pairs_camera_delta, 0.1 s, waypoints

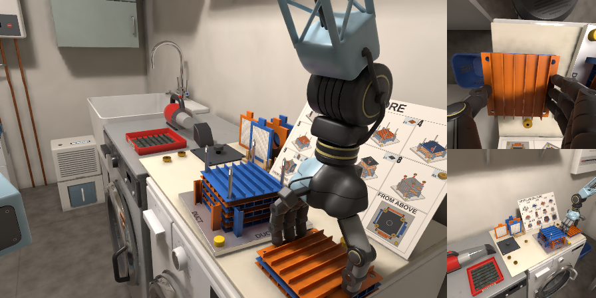R 160 178 502, -4 93 37, -49 -34 80, 114, tips 0 -71 176, 30 67 178, 0 67 178, -30 67 178. Base. Camera 402, 3 -93 -36

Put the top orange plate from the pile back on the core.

position x=-1 y=-40 z=-11 rotation rx=-0.3 ry=+0.1 rz=-0.2 grip=-14 thumb thumb_x=+0 thumb_y=+16 thumb_z=+1 index index_x=+0 index_y=-10 index_z=+1 middle middle_x=+0 middle_y=-9 middle_z=+1 ring ring_x=+0 ring_y=-9 ring_z=+1 | base forward=+0 left=+0 turn_left=+0.0
